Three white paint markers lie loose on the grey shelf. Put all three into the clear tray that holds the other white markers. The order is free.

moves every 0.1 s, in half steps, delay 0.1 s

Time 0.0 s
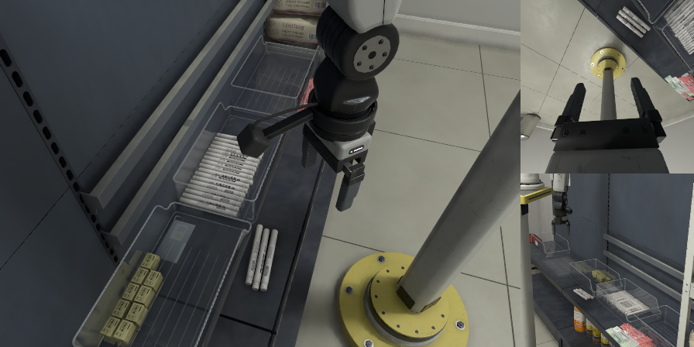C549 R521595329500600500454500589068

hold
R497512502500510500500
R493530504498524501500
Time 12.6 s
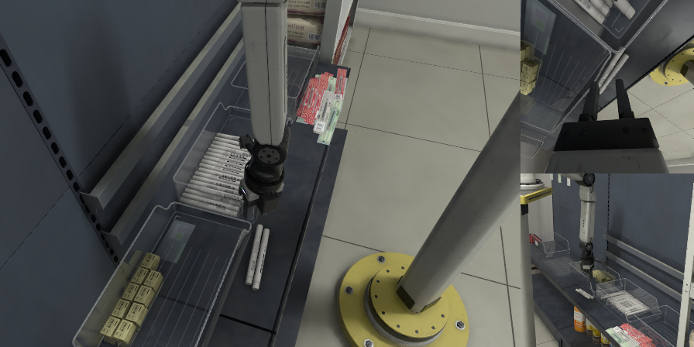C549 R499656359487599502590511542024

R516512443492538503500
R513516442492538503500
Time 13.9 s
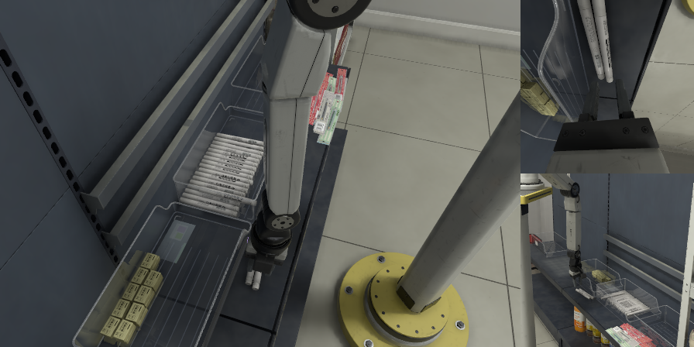C549 R501670339484599498597515483024

R487534501
R496528500
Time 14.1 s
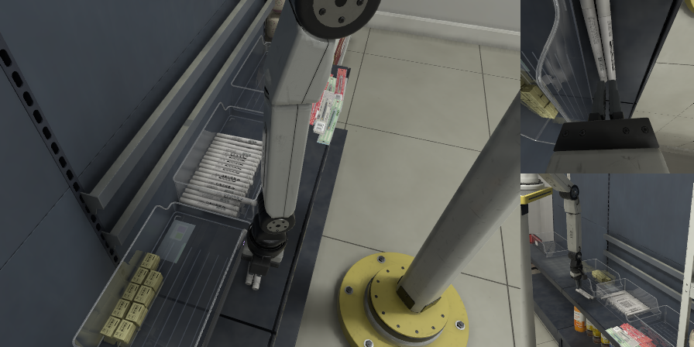C549 R499674339485599498597515483000

R504516500
R512506497
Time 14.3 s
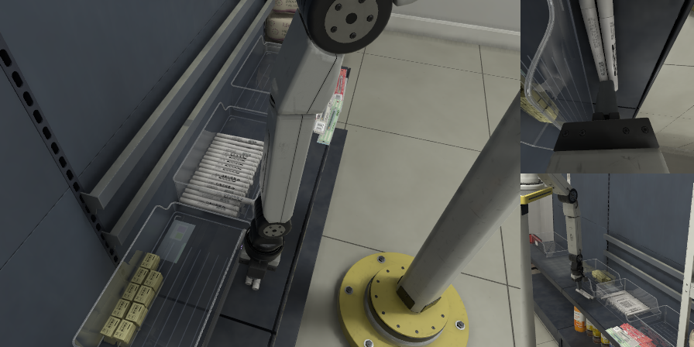C549 R498677339485599498597515483000

R526506496
R533506493498500501500
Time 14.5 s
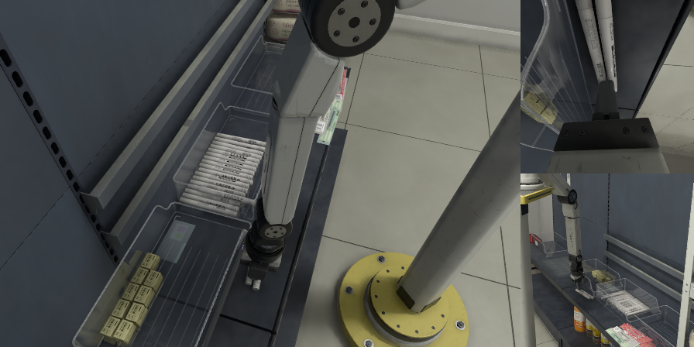C549 R499677339485599498597515482000

R536506494
R535504495
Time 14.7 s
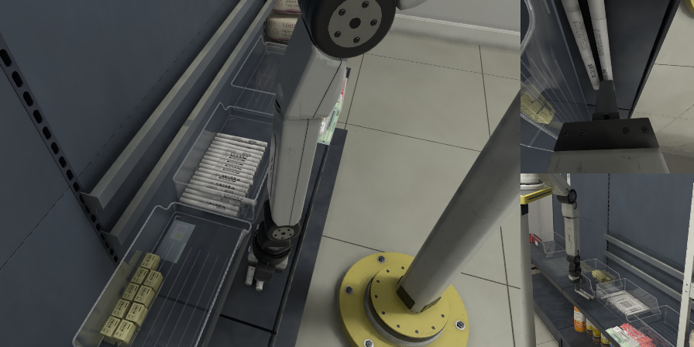C549 R502677338484599498597515482000

R520492497
R504480500499500498524
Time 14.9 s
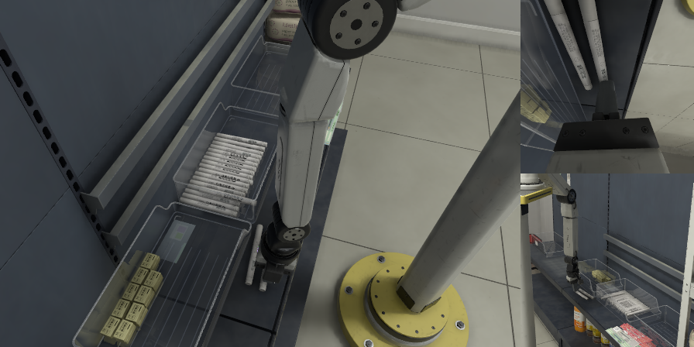C549 R506678338484599498597515482000

R490482499
R485490502
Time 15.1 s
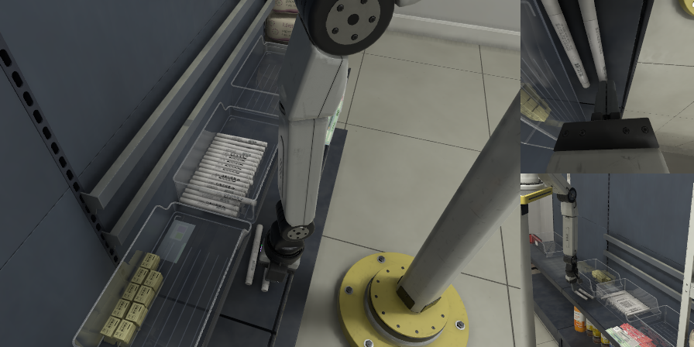C549 R507676338484599498597515482010

hold
R496500500
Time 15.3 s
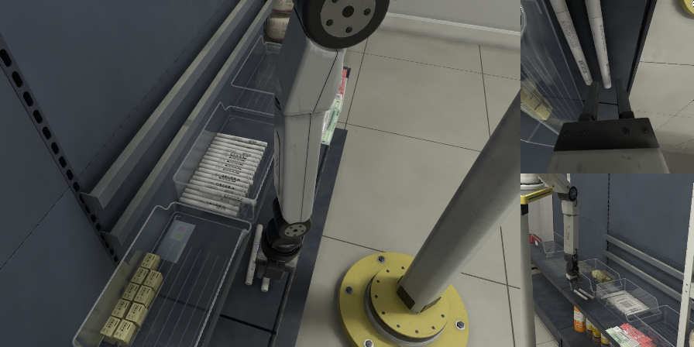C549 R505674338485599497597515482024

hold
hold
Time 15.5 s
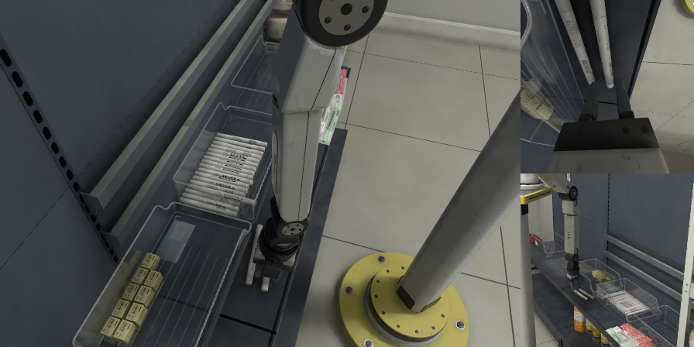C549 R504674338485599497597515482024

R500510500
R502520499501500502500
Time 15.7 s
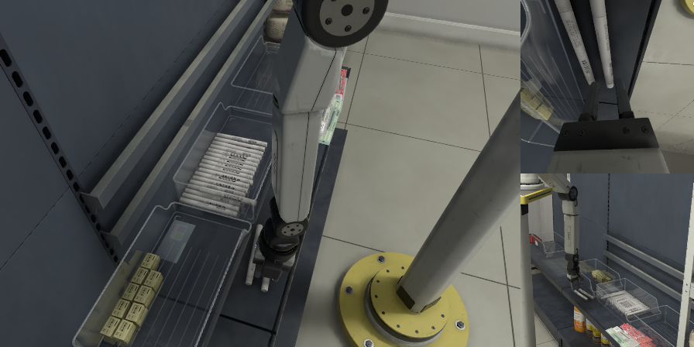C549 R504674338485599497597515482024

R502522499
R500518500
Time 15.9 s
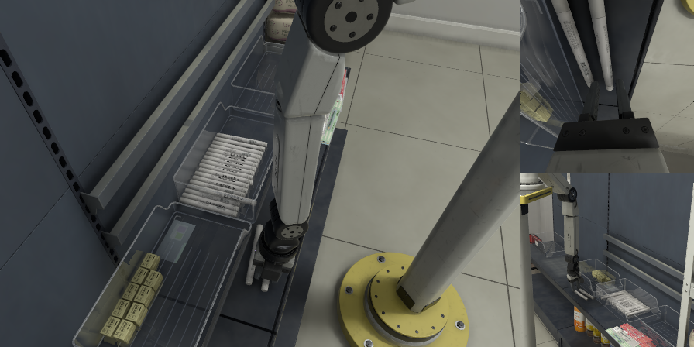C549 R505677338484599498597515482024

R500512500
R500506500
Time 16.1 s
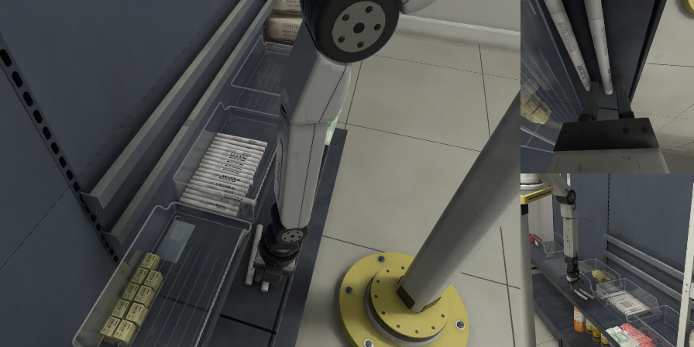C549 R505679338484599498597515482024

hold
hold
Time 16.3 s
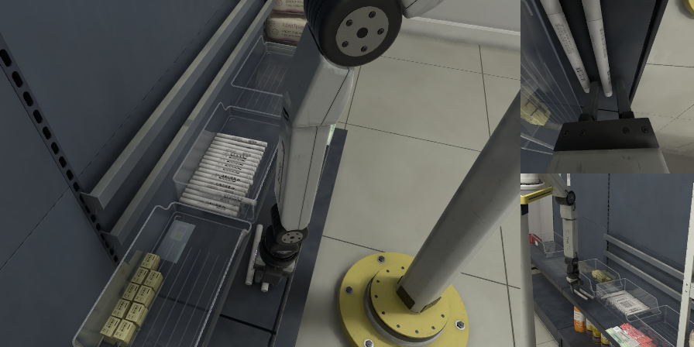C549 R505679338484599498597515482024

R500500500500500500476
hold
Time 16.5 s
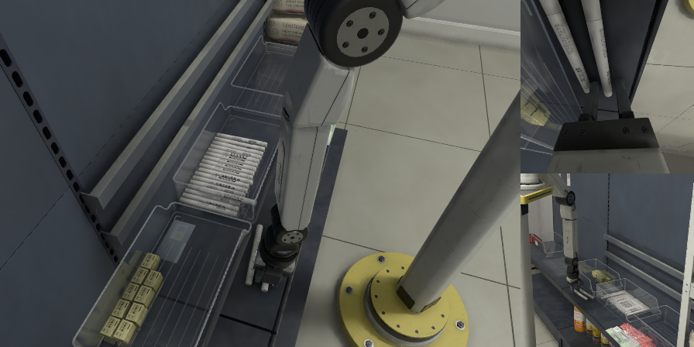C549 R505679338484599498597515482024

hold
hold
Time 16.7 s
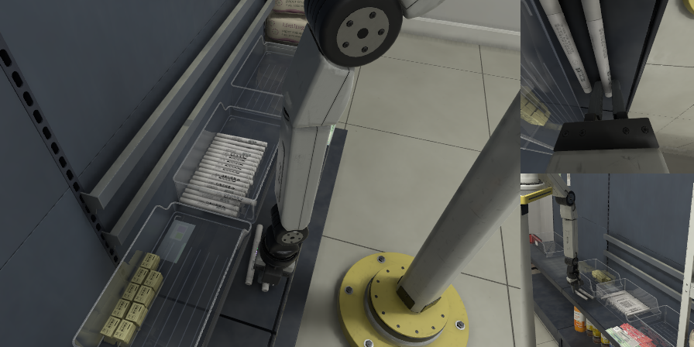C549 R505679338484599498597515482012

R500496500
R500478500
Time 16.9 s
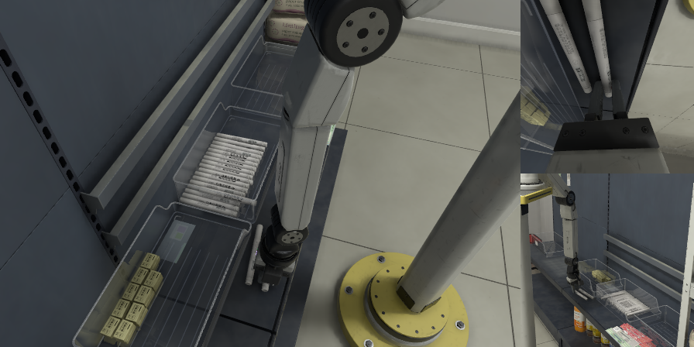C549 R505679338484599498597515482012

R498456501502498499500
R499440503503486498500
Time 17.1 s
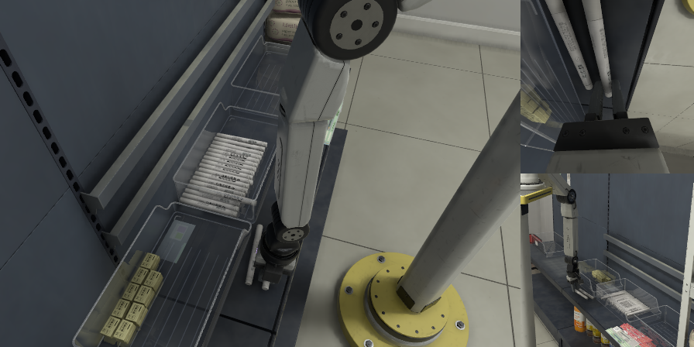C549 R505676338484599498597515482012

R503434508504474495500
R503434517506468494500
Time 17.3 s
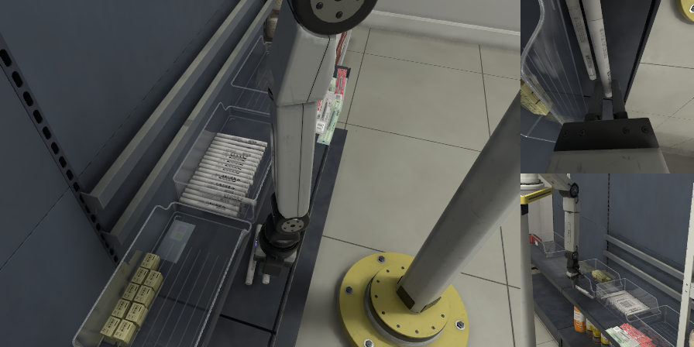C549 R505669338485599498598515489012

R504438521507468496500
R505446527505470497500
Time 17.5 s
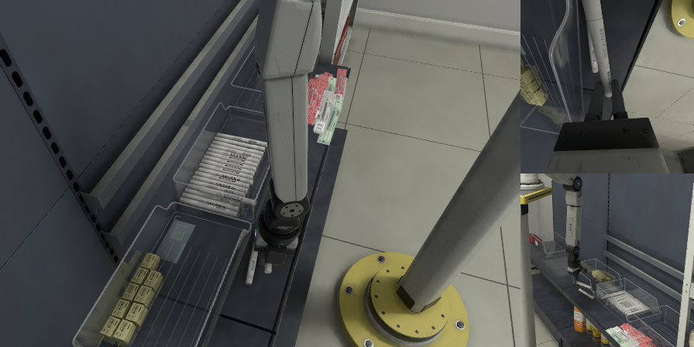C549 R505662340487599499599513502012

R506454532505474497500
R504474521502484496500
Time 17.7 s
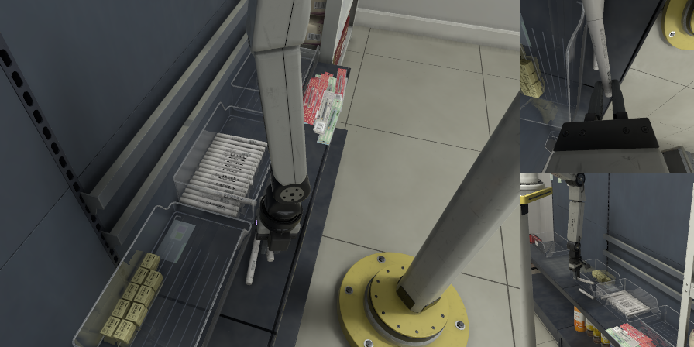C549 R506656343488599499599512513012

R501492506
hold
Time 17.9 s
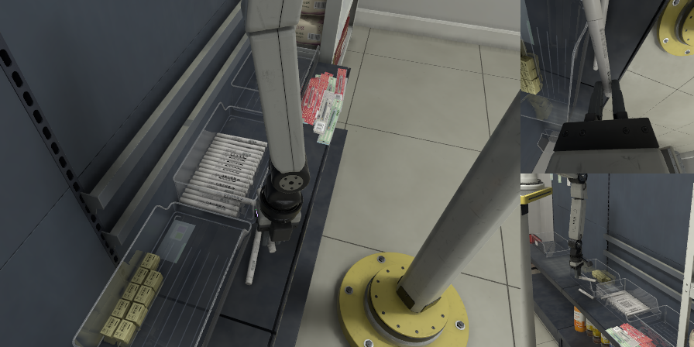C549 R506654345490599499598510517012

R500500500
R498498504501498502500
R495494522503488501500
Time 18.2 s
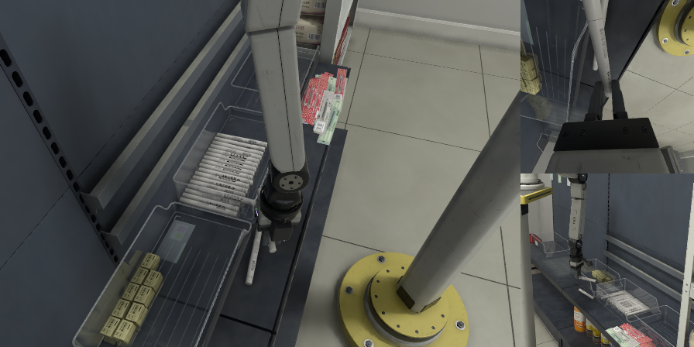C549 R506654345490599499598510517012

R489488542504478500500
R486488556506470499500
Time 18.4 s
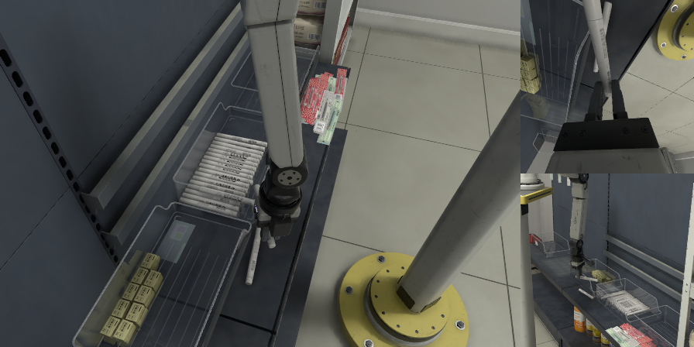C549 R506654347489599500597511521012

R484492562506466499500
R483496563506466499500
